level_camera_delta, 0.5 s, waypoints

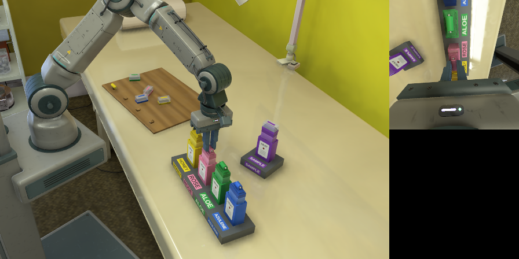R 76 721 910, 1 100 0, -90 1 -43, 12. Base. Camera 886, 3 59 81, 100 -4 0

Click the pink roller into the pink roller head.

R500500500500500500518 B500500500
